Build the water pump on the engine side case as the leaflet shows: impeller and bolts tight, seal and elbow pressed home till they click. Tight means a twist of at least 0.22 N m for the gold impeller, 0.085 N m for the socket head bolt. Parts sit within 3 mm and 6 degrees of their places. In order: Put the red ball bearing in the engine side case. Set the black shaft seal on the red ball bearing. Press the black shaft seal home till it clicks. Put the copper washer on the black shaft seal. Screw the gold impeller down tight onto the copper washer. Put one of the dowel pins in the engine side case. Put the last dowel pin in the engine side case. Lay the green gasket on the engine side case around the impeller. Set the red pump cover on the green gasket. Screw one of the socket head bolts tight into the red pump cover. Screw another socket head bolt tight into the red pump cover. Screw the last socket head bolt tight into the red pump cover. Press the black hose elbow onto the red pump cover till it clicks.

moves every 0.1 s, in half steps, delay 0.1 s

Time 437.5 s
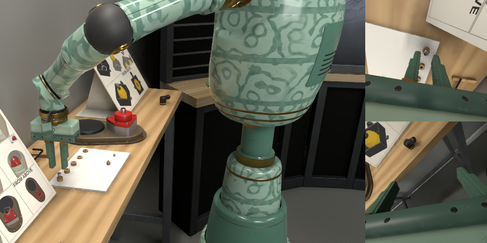C522 R534621649423562515547539579110e635546647 L422630485500600501401500513022e465532445

hold
L500516504
L500532507499500502500
L501534505
L501524503
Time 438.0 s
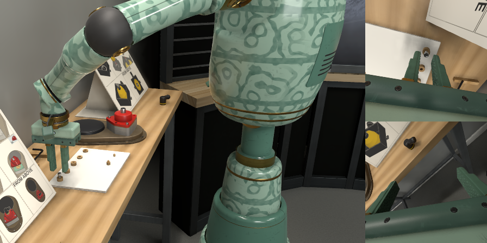C522 R534621649423562515547539579110e635546647 L422634486500600500401500513022e464535447

L500514500
hold
hold
hold
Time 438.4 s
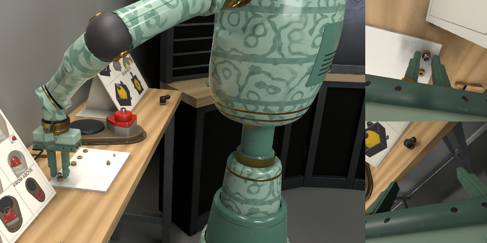C522 R534621649423562515547539579110e635546647 L422637487499600500401499513022e464537448

L500500500500500500478
hold
hold
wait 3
L500466500
